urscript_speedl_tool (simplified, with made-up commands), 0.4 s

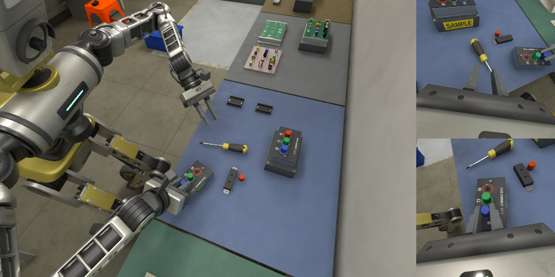R -105 632 286, 36 67 65, 88 -1 -48, 18. L -16 587 502, 45 67 -59, -80 0 -60, 25. Base. Camera 1382, -4 81 58, 100 4 0

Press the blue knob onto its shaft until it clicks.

right: speedl(in_tool([-0.005, 0.000, 0.005, -0.02, -0.01, 0.01]), a=5)
right: rq_move(191)
left: speedl(in_tool([0.000, 0.000, 0.000, 0.00, 0.00, 0.00]), a=5)
left: rq_move(198)
set_base([0.000, 0.000, 0.000])
